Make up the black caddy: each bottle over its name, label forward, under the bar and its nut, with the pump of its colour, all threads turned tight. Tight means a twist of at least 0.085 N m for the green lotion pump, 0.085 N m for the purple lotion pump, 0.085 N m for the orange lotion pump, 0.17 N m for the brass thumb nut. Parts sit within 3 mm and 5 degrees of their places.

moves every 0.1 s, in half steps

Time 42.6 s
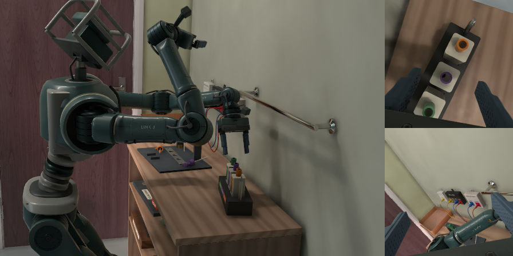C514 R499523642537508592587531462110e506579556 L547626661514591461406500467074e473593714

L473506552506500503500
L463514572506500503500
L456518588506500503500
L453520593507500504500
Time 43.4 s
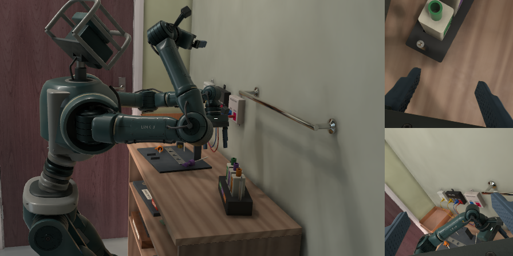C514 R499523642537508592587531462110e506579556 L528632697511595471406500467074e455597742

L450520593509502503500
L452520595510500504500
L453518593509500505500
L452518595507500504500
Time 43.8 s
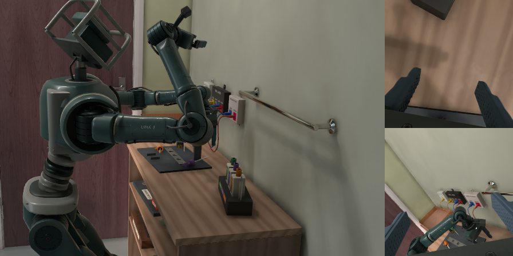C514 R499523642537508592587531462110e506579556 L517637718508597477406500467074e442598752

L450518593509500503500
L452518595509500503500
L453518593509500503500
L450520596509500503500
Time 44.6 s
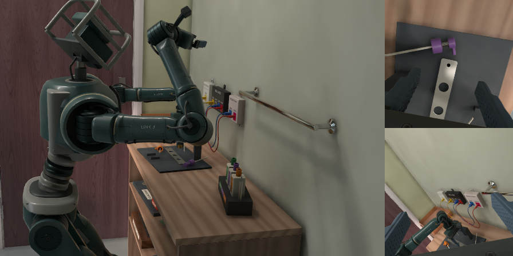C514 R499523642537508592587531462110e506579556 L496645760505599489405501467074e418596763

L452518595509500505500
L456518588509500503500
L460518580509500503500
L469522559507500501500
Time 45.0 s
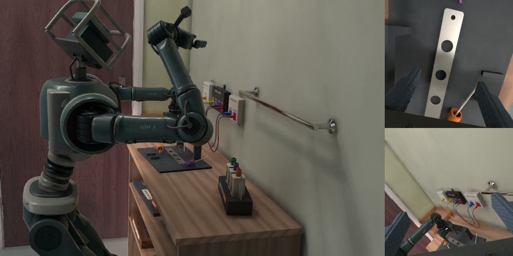C514 R499523642537508592587531462110e506579556 L486649779502600495405500468074e411595764

L481528535506500503500
L493534513504502501500
L499534501504500501500
L500522497
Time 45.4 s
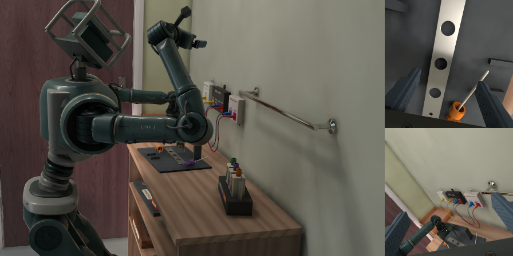C514 R499523642538508592587531462110e506579556 L483655784501600498405500468074e410597764

L501508499
hold
hold
L501522499500500500496
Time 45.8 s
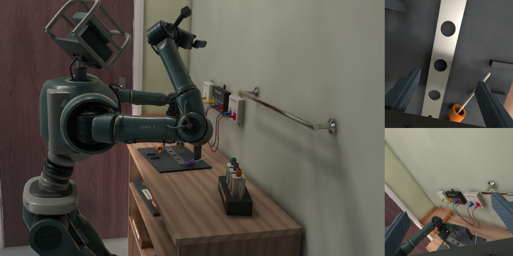C514 R499523642537508592587531462110e506579556 L483657784501600499405500468074e410597764

L503544500
L501552501500498500500
L501544501
L501536501
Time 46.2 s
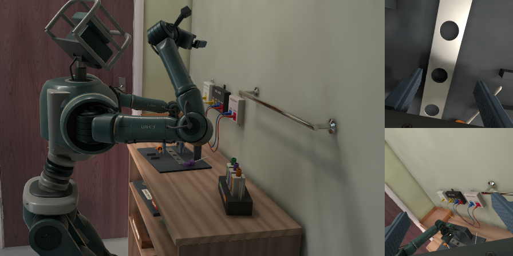C514 R499523642538508592587531462110e506579556 L484667784501600499406500467070e412600763

L501526501
L500514500
L500504500503500500500
hold
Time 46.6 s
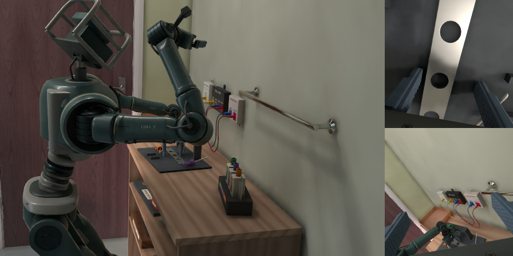C514 R499523642538508592587531462110e506579556 L484670784501600500406501467070e413601763

L500500500500500500460
L500500500500500500460
L500500500500500500460
L500500500500500500465
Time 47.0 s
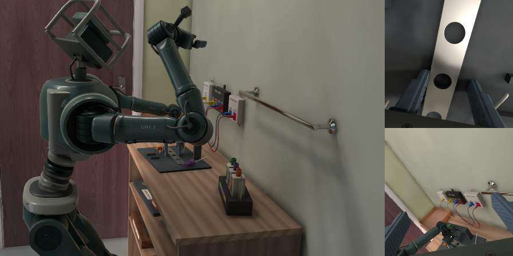C514 R499523642538508592587531462110e506579556 L484670784501600500406501467048e412601763

hold
hold
hold
hold
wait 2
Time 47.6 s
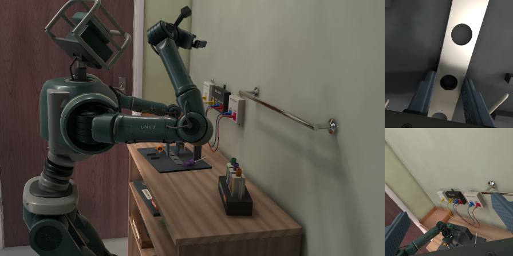C514 R499523642537508592587531462110e506579556 L484670784501600500406501467035e412601763

L500474500
L500446500
L501436499
L505442491500502500500
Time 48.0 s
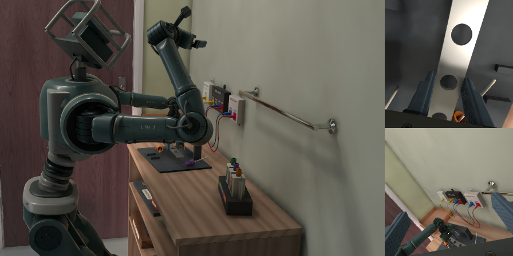C514 R499523642538508592587531462110e506579556 L484660784501600500406501467035e411599764

L513458477
L521472460500504500500
L532478434
L543476417500504500500
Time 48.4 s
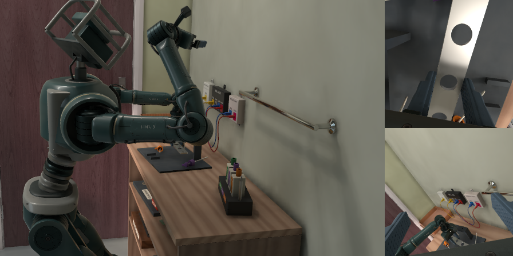C514 R499523642538508592587531462110e506579556 L489653773501600500405501469035e414598764

L548474408499506501500e542498490
L550474404497506500500
L548476405499506499500
L547476407500506500500
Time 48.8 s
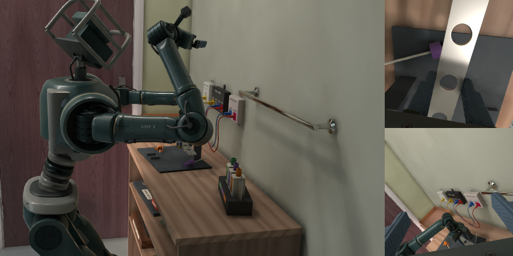C514 R499523642538508592587531462110e506579556 L500648752501600499404500474035e424598761

L548474405500506500500
L550474404500506500500
L548474405
L548474405499504499500
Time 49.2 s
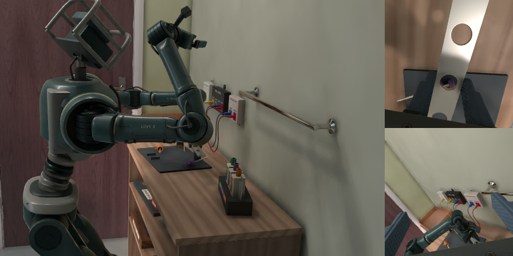C514 R499523642538508592587531462110e506579556 L511642731500600500403500477035e438598754

L547476407499506499500
L550474407500506500500
L550474407500506500500
L548474405500506500500
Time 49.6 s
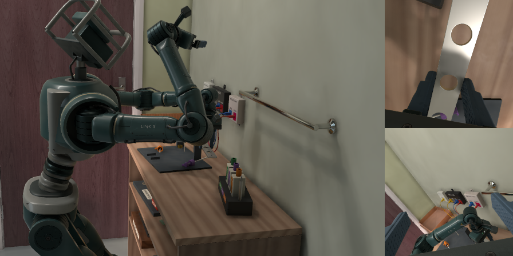C514 R499523642538508592587531462110e506578556 L522637710500600499402500482035e453597744

L548476405500506500500
L548474405499506499500
L550474407499504499500
L550474404501504499500
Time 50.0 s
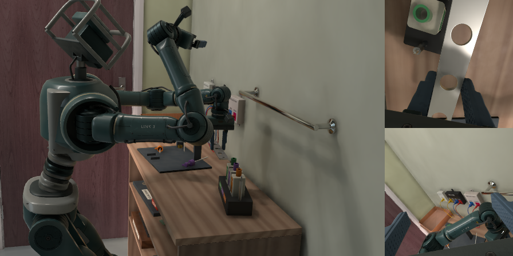C514 R499523642538508592587531462110e506578556 L533631689500600499401500485035e467593727

L548474405501506499500
L548474408499506499500
L547476412499506499500
L543480420
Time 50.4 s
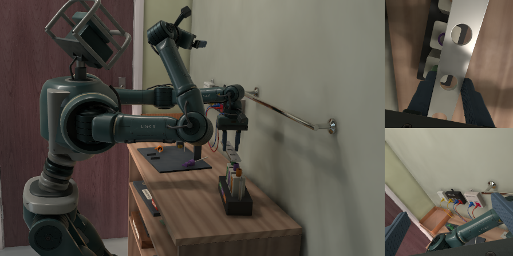C514 R499523642538508592587531462110e506578556 L543626669500600499401500490035e476586705

L532492437501504499500
L521508457
L513524474499504499500
L508532486
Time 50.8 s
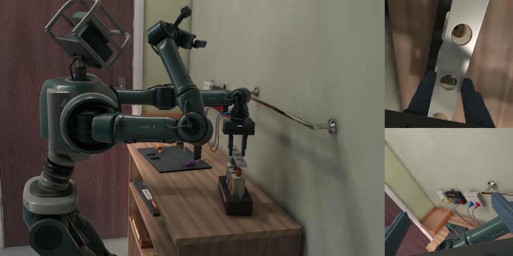C514 R499523642538508592587531462110e506578556 L547629660500600499400500492035e478583689

L503522494
hold
hold
L500500500
hold
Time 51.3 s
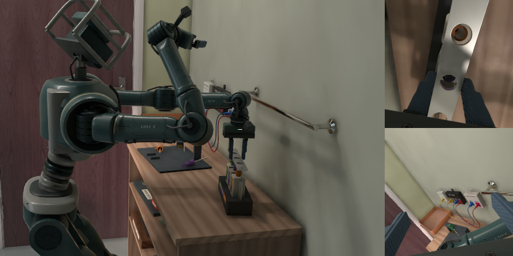C514 R499523642537508592587531462110e506579556 L547631660500600499400500492035e478584688

L500502500
L500506500501500501500
L500510500
L500510500
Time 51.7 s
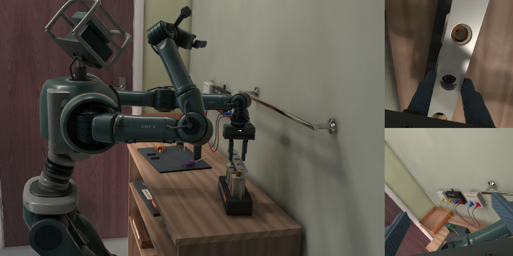C514 R499523642538508592587531462110e506579556 L548632660500600499400500492035e478585687

L499510501
L499510501500502500500
L499510501
L500510500
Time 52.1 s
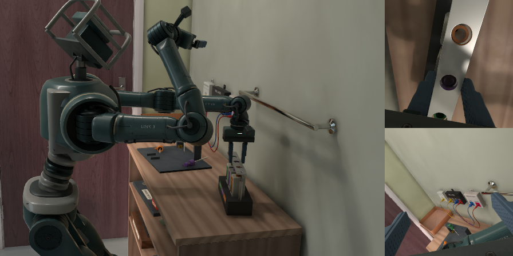C514 R499523642538508592587531462110e506579556 L547635660500600499400500493035e478586688

L500510500
L500510500
L500510500
L500512500
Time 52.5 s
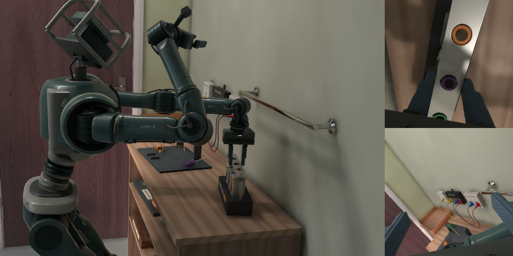C514 R499523642538508592587531462110e506579556 L547637660500600499400500493035e478588688

L499512499
L499510499
L500510500
L500510500
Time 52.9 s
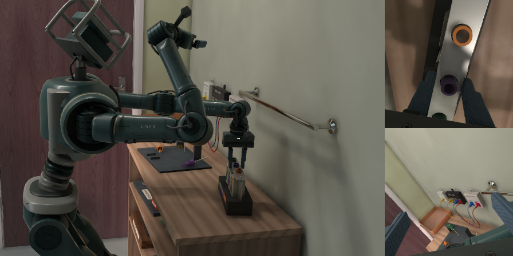C514 R499523642538508592587531462110e506579556 L547640660500600499400500493035e478589688

L500510500
hold
hold
L499502499500500500512
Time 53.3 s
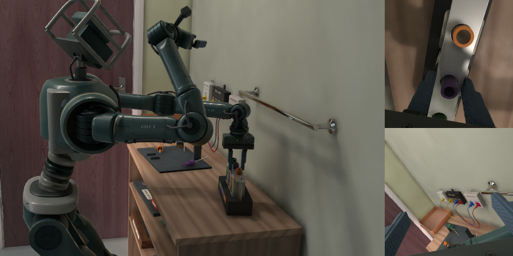C514 R499523642538508592587531462110e506579556 L547641660500600500400500493035e478590688

hold
hold
hold
hold
hold
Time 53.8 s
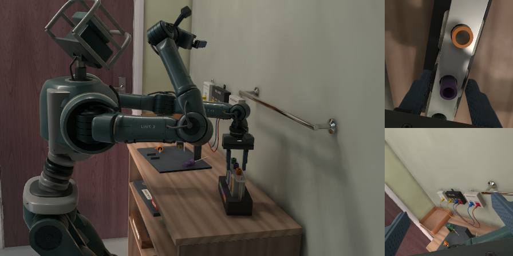C514 R499523642537508592587531462110e506579556 L547641660500600500400500493047e478590688

L500474500500500500489
L501450501500498500500
L501438501497494497500
L500442503497490494500
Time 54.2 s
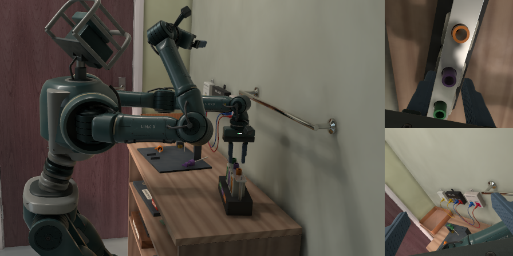C514 R499523642537508592587531462110e506579556 L547633660501600499400501491036e478585689

L496458513497488494500
L491478521497488494500
L481492540496486493500
L473500560494482492500
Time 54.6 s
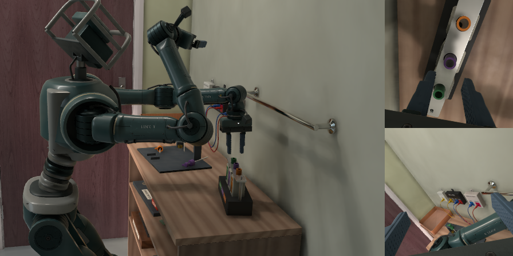C514 R499523642537508592587531462110e506579556 L545626665506600497402505481036e477585701

L466504580491476489500
L460506589491474489500e455534617
L458504595491474489500e442538611
L459504596493474487500e438528601
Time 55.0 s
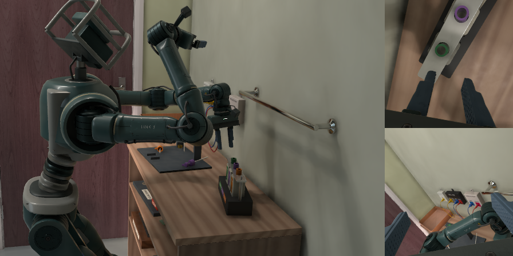C514 R499523642537508592587531462110e506579556 L537627684516598493408512463036e467592727

L459504596493474487500e432520593
L459504593490474488500
L459502596490474488500
L460502595493474487500
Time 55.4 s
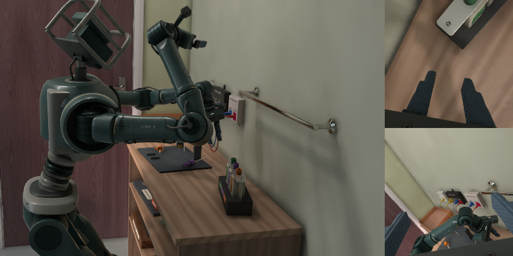C514 R499523642537508592587531462110e506579556 L528628705528595491419518444036e450597746

L460504595493472487500
L460504595491474489500
L460502597491474489500
L462502596493474487500
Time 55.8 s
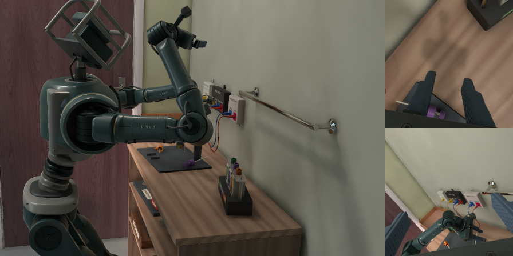C514 R499523642537508592587531462110e506579556 L519628727539592492435521427036e431598758

L460504595493472487500
L459504596493472487500
L459502596491474486500
L459502599491474486500
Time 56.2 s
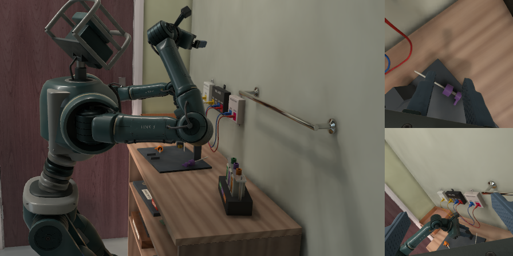C514 R499523642537508592587531462110e506579556 L510629748550587496454523414036e410596764

L460502597493474487500
L460504597493472487500
L459502599493472487500
L459502599493474487500
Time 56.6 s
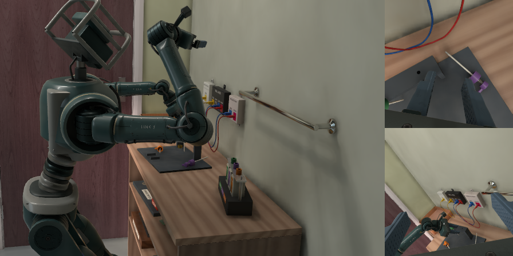C514 R499523642537508592587531462110e506579556 L501629770559581502475521406036e394591765

L459502599491474486500
L459504599491472486500
L459504599493472487500
L459504599493474487500
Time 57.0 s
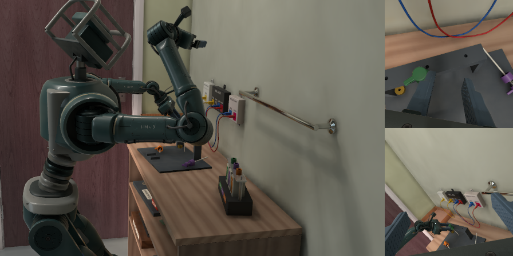C514 R499523642537508592587531462110e506579556 L492630792566575510497516401036e384586764

L458506597491472486500
L460514595491470486500
L470538576491470486500
L480560553491470486500
